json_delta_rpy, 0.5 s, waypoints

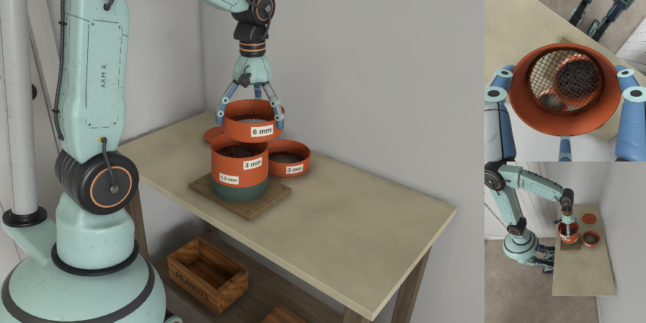R 362 -38 245, -1 -2 -100, 0 100 -2, 142, tips 0 -84 145, 72 41 145, -70 41 145. Base. Camera -350 -652 655, 64 58 -50, 67 -74 0

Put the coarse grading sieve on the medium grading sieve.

{"arm": {"position": {"x": 6.3, "y": 50.6, "z": -46.5}, "rotation": {"roll": 0.6, "pitch": 0.0, "yaw": 0.1}, "grip": 0.94, "thumb": {"thumb_x": 0.0, "thumb_y": 28.0, "thumb_z": 6.5}, "index": {"index_x": -35.0, "index_y": -27.0, "index_z": 7.0}, "middle": {"middle_x": 34.5, "middle_y": -20.7, "middle_z": 6.0}}}
